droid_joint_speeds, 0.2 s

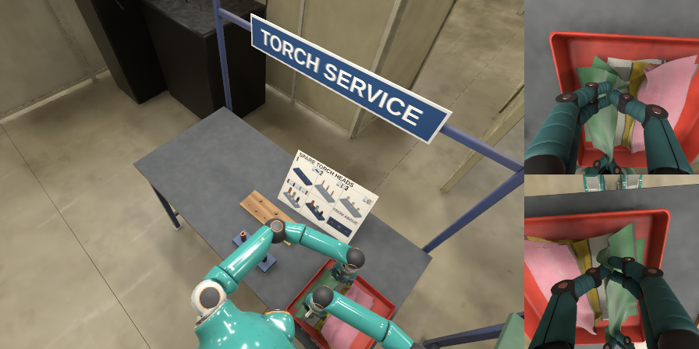R joints 90 38 -77 123 85 -86 14, 300 -21 925, 0 0 -100, 1 100 0, 0, tips 0 -10 143, 12 3 145, -12 3 144. L joints 94 26 -77 77 -90 85 -21, 481 -24 926, -1 -1 -100, -1 -100 1, 0, tips 0 4 141, 12 -7 145, -12 -7 145. Torso joints 483. Base. Camera 5 -29 2166, 41 41 -82, 70 -71 0

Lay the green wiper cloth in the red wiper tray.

[-0.09, 0.18, -0.02, 0.14, -0.06, 0.03, -0.06, 1.00, 0.000, 0.000, 0.000, 0.000, 0.000, 0.000, 0.000, 0.000, 0.000, 0.02, -0.19, -0.02, -0.20, -0.02, -0.02, -0.01, 1.00, 0.000, 0.000, 0.000, 0.000, 0.000, 0.000, 0.000, 0.000, 0.000, 0.000, 0.000, 0.000, 0.00]
